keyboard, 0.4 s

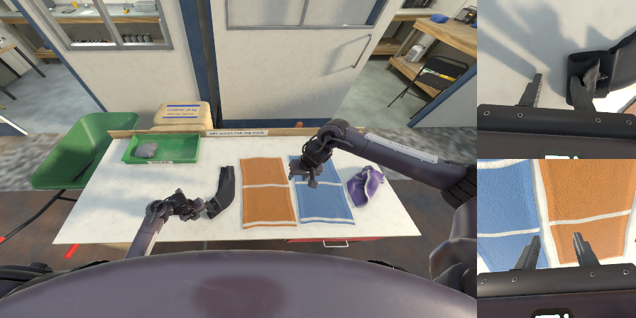R 254 608 335, 0 100 9, -100 -1 4, 50. L -185 797 239, 21 97 12, 83 -25 49, 42. Base. Head 0 54. Camera 1639, 0 81 58, 100 0 0

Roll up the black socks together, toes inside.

L> d10 f1 w7 j1
